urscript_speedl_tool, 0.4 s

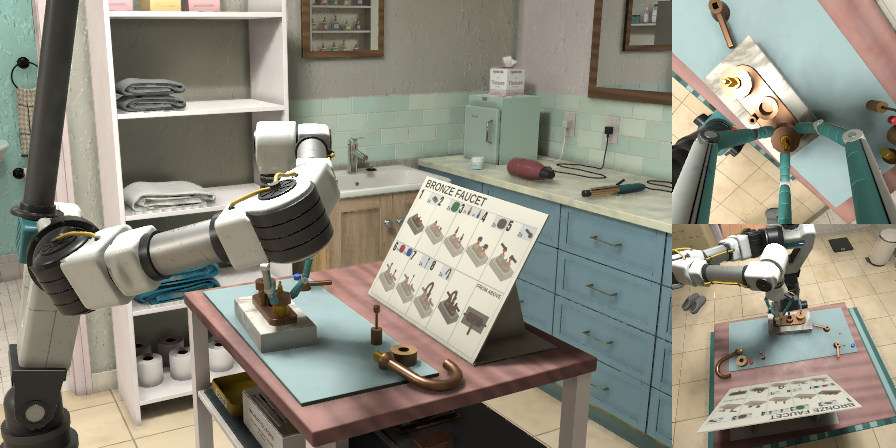R -112 481 1356, 0 100 0, 66 0 -75, 35, tips 0 -22 198, 23 10 199, -21 14 199. Base. Camera 581, 0 25 97, 100 1 0

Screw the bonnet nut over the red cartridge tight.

speedl(in_tool([0.005, 0.001, -0.001, 0.01, 0.00, 2.07]), a=5)
rq_move(226)
set_thumb([0.000, 0.000, 0.000])
set_index([-0.002, 0.003, 0.000])
set_middle([0.000, 0.000, 0.000])
set_base([0.000, 0.000, 0.000])
